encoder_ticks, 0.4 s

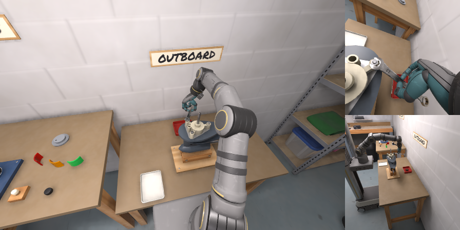R joints 28 42 26 62 0 75 -62, 549 -72 302, -26 -22 -94, 54 77 -33, 3, tips 15 27 91, 15 47 91, 6 38 53. Torso joints 542. Base. Head -12 44. Camera 20 141 818, 70 -15 -69, -21 -98 0
2371,2525,2344,2751,2053,2899,1346,3,15,27,91,15,47,91,6,38,53,542,0,0,2048,1912,2549

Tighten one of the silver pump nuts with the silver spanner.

2377,2513,2345,2770,2056,2893,1344,0,16,34,88,16,43,89,6,38,53,542,0,0,2048,1913,2548
